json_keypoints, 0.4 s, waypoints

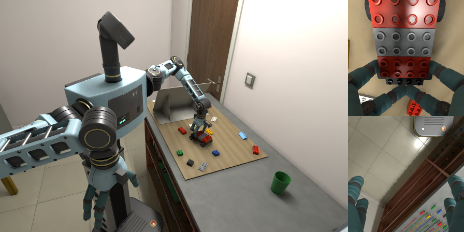R 348 -324 1252, 0 0 -100, 0 100 0, 112, tips 19 -66 131, 19 66 131, -19 66 131, -19 -66 131. L 254 466 928, -10 5 -99, -28 -96 -2, 56, tips 18 34 130, 19 -39 131, -19 -5 125, -19 5 125. Base. Camera 624 -522 1702, -41 74 -53, 86 51 4
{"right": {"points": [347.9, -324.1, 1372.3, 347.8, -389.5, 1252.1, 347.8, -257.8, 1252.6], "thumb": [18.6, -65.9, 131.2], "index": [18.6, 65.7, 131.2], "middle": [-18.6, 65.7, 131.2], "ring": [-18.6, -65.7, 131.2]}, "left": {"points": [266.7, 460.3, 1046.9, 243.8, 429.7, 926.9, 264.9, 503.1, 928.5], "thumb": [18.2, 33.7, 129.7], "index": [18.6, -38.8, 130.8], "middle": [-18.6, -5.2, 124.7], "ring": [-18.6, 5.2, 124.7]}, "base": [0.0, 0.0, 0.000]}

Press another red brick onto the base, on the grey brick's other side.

{"right": {"points": [349.8, -320.7, 1373.2, 349.7, -386.4, 1253.1, 349.7, -254.7, 1253.2]}, "left": {"points": [267.2, 461.8, 1048.8, 244.5, 438.5, 929.3, 261.6, 497.5, 930.4], "thumb": [18.4, 3.3, 120.4], "index": [18.6, 9.7, 112.9], "middle": [-18.6, 11.6, 114.6], "ring": [-18.6, -11.6, 114.6]}, "base": [-0.2, 0.0, 0.000]}
